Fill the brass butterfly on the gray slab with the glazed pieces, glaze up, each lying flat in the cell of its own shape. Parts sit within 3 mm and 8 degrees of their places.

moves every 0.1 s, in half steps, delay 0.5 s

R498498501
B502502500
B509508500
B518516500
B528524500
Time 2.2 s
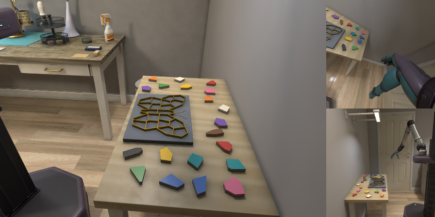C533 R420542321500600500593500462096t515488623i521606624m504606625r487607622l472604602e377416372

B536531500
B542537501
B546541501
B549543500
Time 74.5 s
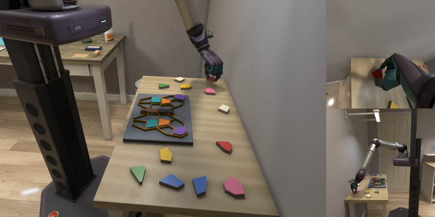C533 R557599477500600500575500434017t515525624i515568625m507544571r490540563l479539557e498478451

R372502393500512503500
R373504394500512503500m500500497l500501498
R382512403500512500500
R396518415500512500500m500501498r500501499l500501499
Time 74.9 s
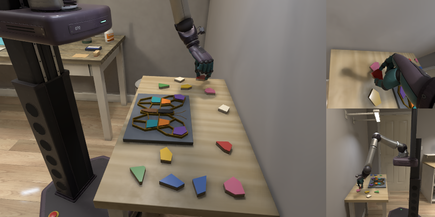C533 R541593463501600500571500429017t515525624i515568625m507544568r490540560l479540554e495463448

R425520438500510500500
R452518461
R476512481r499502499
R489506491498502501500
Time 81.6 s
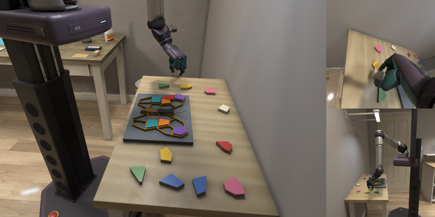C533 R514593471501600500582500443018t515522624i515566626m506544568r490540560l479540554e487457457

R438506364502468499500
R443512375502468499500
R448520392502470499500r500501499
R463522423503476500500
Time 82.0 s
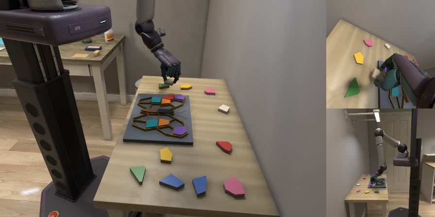C533 R505593447500600499591500458018t515522624i515566626m506544564r490541557l478541552e491455447

R475520452501484502500
R486512478
R493506490500496500500
hold
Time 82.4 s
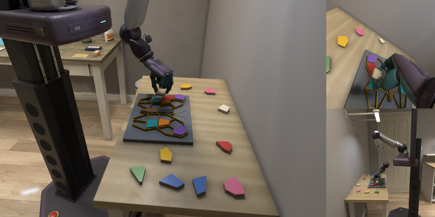C533 R496594425500600499597500475018t514523624i515566626m506545563r490542557l478542551e498462430

hold
hold
hold
hold
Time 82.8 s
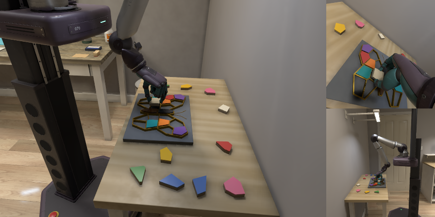C533 R493597417499600500599501484018t514523624i515566626m506545563r490542556l478542551e500466424

hold
R498502501
R500506500
R500508500
R500510500
R497510500
R497510500
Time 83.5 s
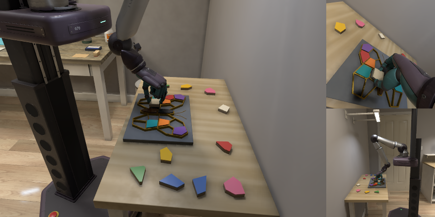C533 R492598417500600500599500484018t514523624i515566626m506545563r490542556l478542551e501467423

R497510500
R499510498
hold
hold
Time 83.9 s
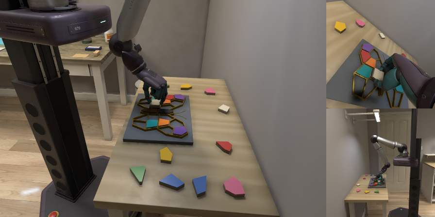C533 R493599417499600500599501484018t514523624i515566626m506545563r490542556l478542551e501469423

hold
R497498500
hold
hold
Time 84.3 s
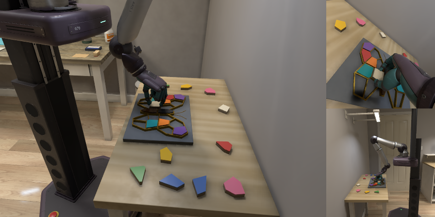C533 R493601417499600500599501484018t514523624i515566626m506545563r490542556l478542551e502471423

Rt500505499i501495499
Rt500499500i500499500
R497496500t500498500i500502500
R497494500t500496500i500504500
R497486500t500490500i500513500m500500502r500499502l500499501
R501476502t500485500i500519500m500499507r500497503l500500503
R515466511500492500500t500490500i500515500m500498508r500499506l500499504
R535460524500484500500t501495500m500499507r500499504
R569464546500474500500m500500505r500500503l501498504
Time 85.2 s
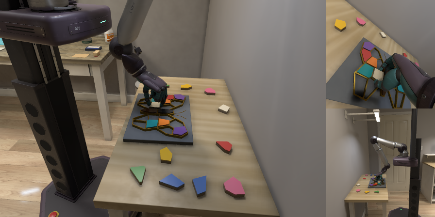C533 R493601417500600500599500484021t514520624i515568626m506545563r490542556l478542551e502470423

R597474565500466500500r500500502
R621484580500462500500r500500502l501499503
R631490588500460500500r500500502
R636494591502460499500r500500502l500500502
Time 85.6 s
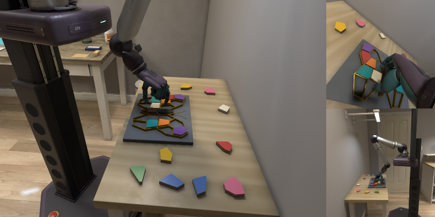C533 R494597418500600500599500486042t514508624i515586626m506543570r490540561l478541555e499464424

R637496593502458499500i500499500r500500502
R638500590500458497500
R635506590499458498500
R625520582499460498500
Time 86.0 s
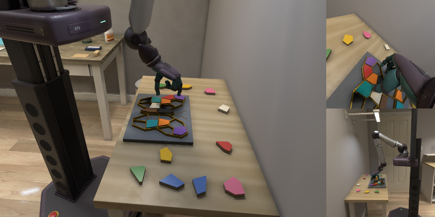C533 R510594429499600500600501505043t515507625i515587626m506544574r490540564l479539558e495455429

R610534573500464500500
R579538551502472499500
R550534531502482499500
R522522513502490499500
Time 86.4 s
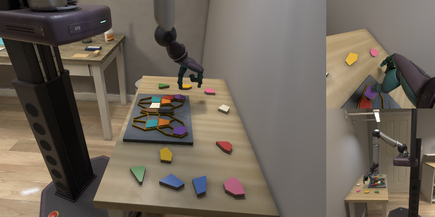C533 R533594445499600500596501528043t515507625i515586626m506544574r490540566l478539560e495456430

hold
hold
hold
hold
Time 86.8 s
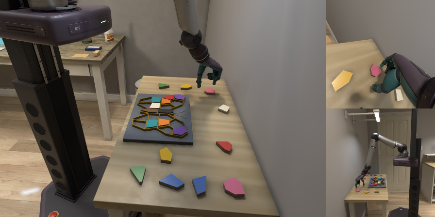C533 R550599456499600499589501546043t515507625i515586626m506544574r490540566l478539560e500466425

R496512501t500504500i500497500
R496524501
R496530501
R497524500t499504500i500497500
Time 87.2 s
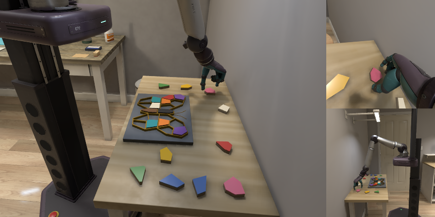C533 R552601457499600500587501549043t515507625i515586626m506544574r490540566l478539560e501468424

Ri500497500
R499504498t500503500i500496500
Rt500503500i500495500
Rt500504500i500494500
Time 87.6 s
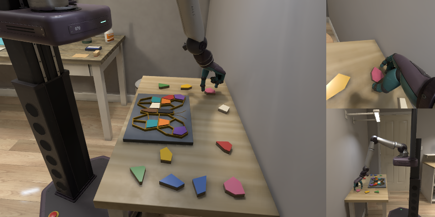C533 R552604458499600500587501549038t515511625i515583626m506544574r490540566l478539560e502470425

Rt500504500i500494500
R497496500t500504500i500493500
R496482498t500504500i500493500
R495464496t500501500i500497500
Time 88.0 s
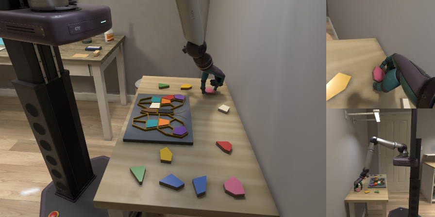C533 R552606458499600500587501549032t515514625i515579626m506544574r490540566l478539560e502472425

R487442482499496498500t501505499i501494498r500500499l500500499
R476428463499492498500t501510498i501490497m500500497r500500497l501500497
R458438432500490500500i501491498
R439454403500486500500t500510499i501491499m500500497r500500497l501501497
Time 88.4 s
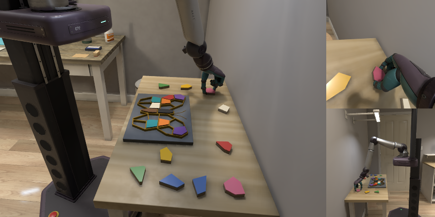C533 R552606458499600500587501549026t515517625i515573626m506544574r490540566l478539560e502472425

R427476383501486502500m500500497r500500497l501500497e468472362
R419488373503484500500m500500497e461484352
R416496371503484500500i501490498m500500497r500500497l500500498e452496347
R414498369500484500500e439502339
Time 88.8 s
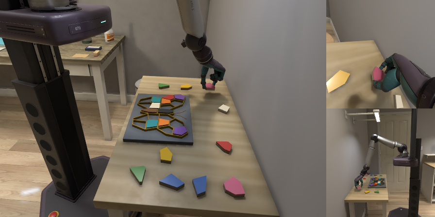C533 R550597454500600499586500551025t515518624i515571625m506544572r490540564l479539558e500465422

R414498369500484500500m500500497r500501497l500500498e424506338
R414498369500484500500e408512337
R413502368501484502500i501491498m500500497l500501498e401512354
R417506370500484500500
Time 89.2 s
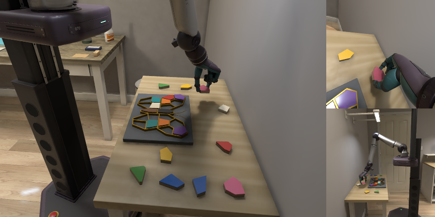C533 R537593433500600500581500559025t515518625i515572626m506544568r491540560l479539555e493458396

R420514380501484502500m500501498r499501499
R429520396501486502500
R447522425501488502500r499501499l500501499
R466520453
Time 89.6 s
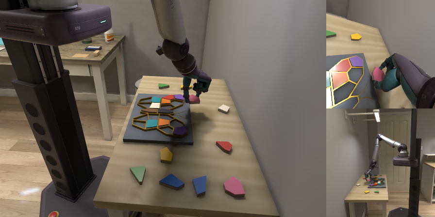C533 R525593414500600500576500565025t515518625i515571626m506544565r491541558l479539553e485459377

R483514477
R491506491498498501500r500502499
hold
hold
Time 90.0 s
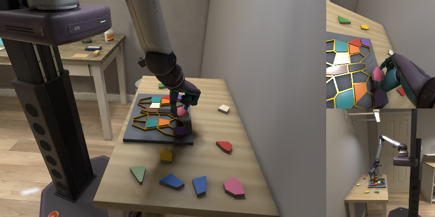C533 R513596393500600500570500571025t515518625i515571625m506545563r490541557l478541552e473460362

hold
hold
hold
R500500503
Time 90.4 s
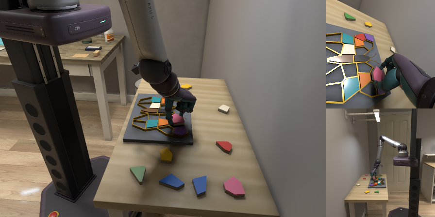C533 R511598390500600500569500573025t515518625i515571625m506545563r490543556l478542551e473461361

hold
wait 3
R500502500
R500506500
R498508501
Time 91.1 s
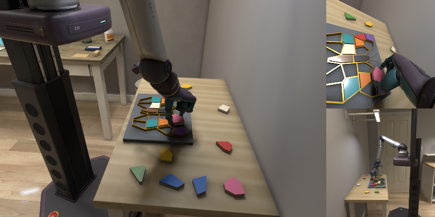C533 R511598390499600500569501573025t515518625i515571625m506545563r490543555l478542551e473461361

R498510501
R498510501
R498510501
R498510501
R498508501
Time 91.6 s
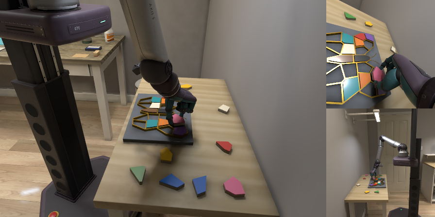C533 R511599390499600500569501573025t515518625i515571625m506545563r490543555l478542551e473462361

R498506501
hold
hold
hold
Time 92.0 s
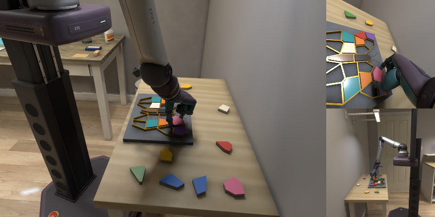C533 R511600390499600500569501573025t515518625i515571625m506545563r490543555l478542551e474463361

Rt501507499i500494499
R497496500t500502500i500498500
Rt500499500i500501500
R497494500t500497500i501503500
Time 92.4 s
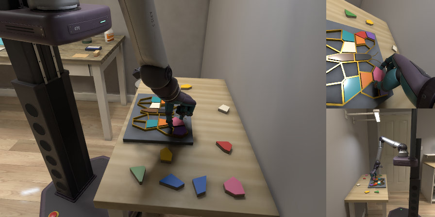C533 R511601390499600500569501573025t515518625i515571625m506545563r490543555l478542551e474465360

R498486501t500495500i500505500
R502476499t500493500i500509500m500499505r500498504l500499504
R516466491500504500500t500497500i500507500m500498507l500499503
R535460477500512500500m500498508r500498507l501498506e500468520
R570464456500520500500m500500506r500500504l500499503e511478525
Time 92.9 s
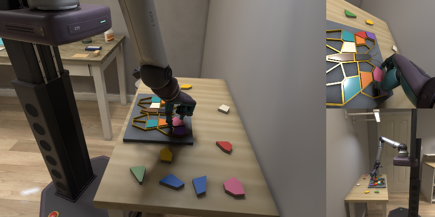C533 R511601390500600500569500573027t515517625i515572626m506545563r490543555l478542551e474464360

R598474438500526500500t500501500m500501504r500500502l500500503
R621490424500528500500r500500502l500500502
R630504417500530500500r500500502
R624520422499530498500m500500501r500500502
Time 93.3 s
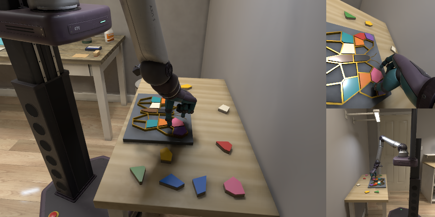C533 R512597390500600500569500572036t515511625i515581626m506543569r490541559l478541554e474460363

R611532431499530498500r500500502l501500501
R579538449499524498500e531564505
R550536466499516498500r500499501
R523524483r500499501
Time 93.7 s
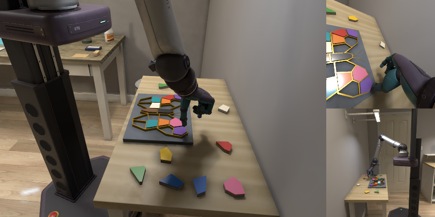C533 R528594380499600500579501562036t515512625i515581626m506544573r490541563l478540558e480461368

hold
hold
hold
hold
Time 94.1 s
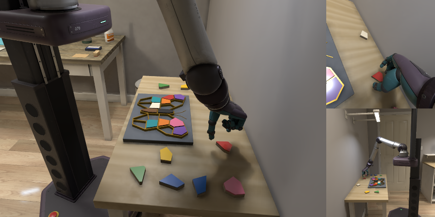C533 R546599369499600500587501549036t515512625i515582626m506544574r490541565l479539559e486471371

R498514501t500505500i500495500
R498526501
R498530501i500495500
R498522501t500504500i500494500
